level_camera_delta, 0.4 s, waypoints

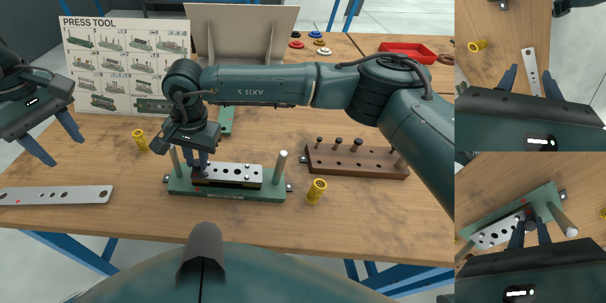R -72 393 319, -1 100 0, -95 0 31, 24. L -302 285 266, 0 100 0, -38 0 -92, 52. Base. Head -5 48. Camera 1325, 0 74 67, 100 0 0

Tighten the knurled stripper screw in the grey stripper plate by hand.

R501500501499605500476 L500500500 B500500500
